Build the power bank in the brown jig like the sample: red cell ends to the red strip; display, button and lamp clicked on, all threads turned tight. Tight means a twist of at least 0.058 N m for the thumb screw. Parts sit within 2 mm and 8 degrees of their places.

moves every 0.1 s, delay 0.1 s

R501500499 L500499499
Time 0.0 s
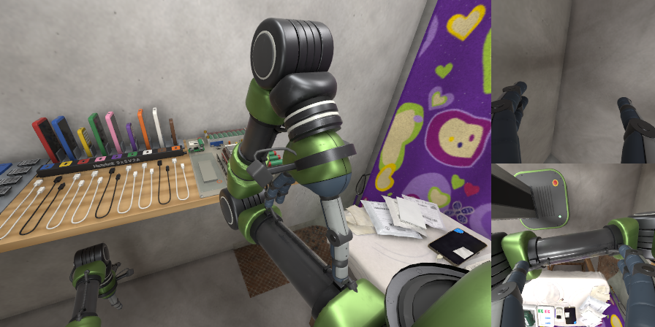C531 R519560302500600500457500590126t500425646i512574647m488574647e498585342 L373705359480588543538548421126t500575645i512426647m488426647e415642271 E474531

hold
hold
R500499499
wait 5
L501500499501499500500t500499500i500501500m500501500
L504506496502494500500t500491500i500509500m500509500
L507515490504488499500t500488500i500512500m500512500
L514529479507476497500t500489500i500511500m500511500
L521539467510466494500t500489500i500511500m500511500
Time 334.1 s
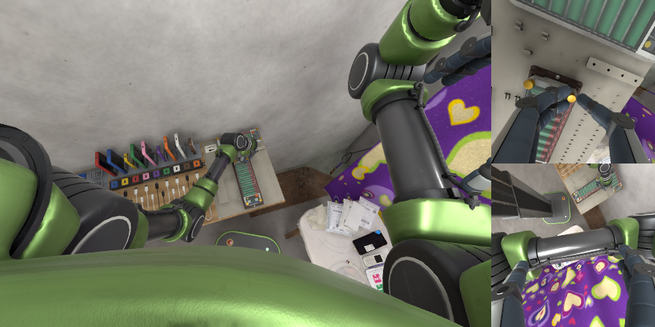C566 R558548283500600500517500599126t500425646i512574647m488574647e564573329 L500728358500600500585500552006t500512646i512490647m488490647e452652271 E510566

L502500499500512500500t500498499i500502499m500501499
L502500498500524499500t500496497i500504497m500503498
L502499498500536499500t500493496i500507496m500505497
L501499497500549499500
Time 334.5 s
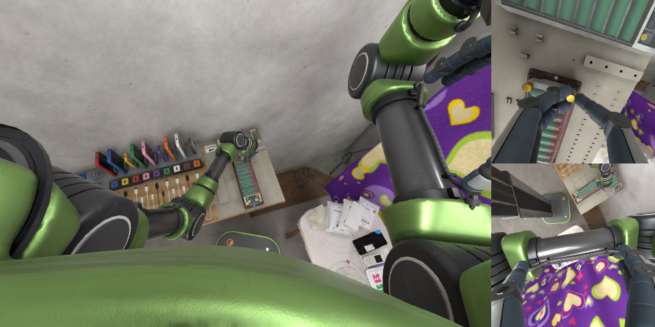C566 R558548284500600500517500599126t500425646i512574647m488574647e564573329 L500728358500600500593500536002t500510645i512490647m488492646e453652274 E510566

L501498496500558499500t500496498i500506498m500503499
L500498496500564499500t500495498i500507498m500504499
L500498495499566499500i500507497
L499498495499566500500t500494498i500508497m500505498
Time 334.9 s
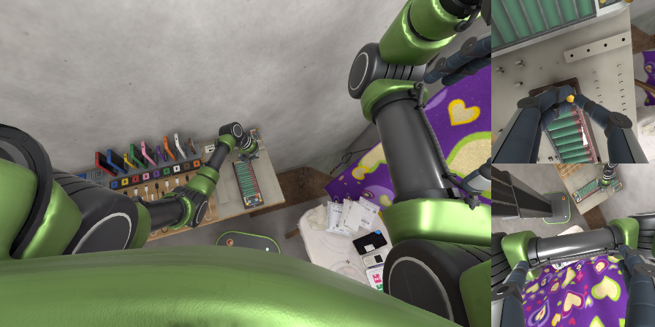C566 R558548283500600500517500599126t500425646i512574647m488574647e564573328 L500728357501600500596500471001t500509645i512490647m488492646e456648285 E510566

L499498495499564500500
L499498496499552500500i500509497m500505498
L499498496499538500500t500494497i500509496m500506498
L499498497499527500500t500493497
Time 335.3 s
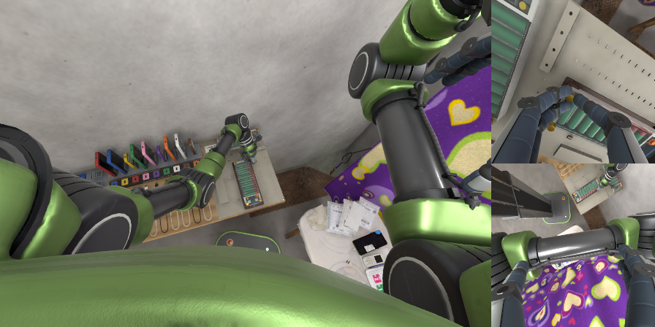C566 R558548283500600500517500599126t500425646i512574647m488574647e564573328 L500728356501600499551499414000t500508645i512490647m488492646e461643295 E510566

L499499497500523500500i500509496
L499499497500522501500
L498499497500524501500
L498499498500536501500
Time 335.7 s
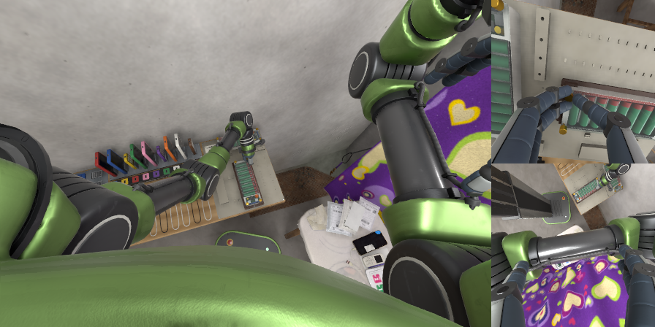C566 R558548283500600500517500599126t500425646i512574647m488574647e564573328 L500728356501600499529499404000t500507644i512489647m488492647e464640299 E510566

L497499498501550500500
L497499499501561500500
L497499499500565501500
L497499500500567501500
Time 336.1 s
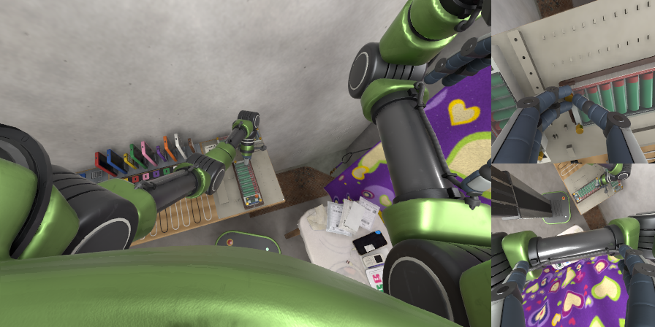C566 R558548283500600500517500599126t500425646i512574647m488574647e564573328 L499728356501600499473499404000t500507644i512489647m488493646e469637302 E510566

L497499500500567501500
L497499500501567501500
L497499500501567501500
L498499501501567501500
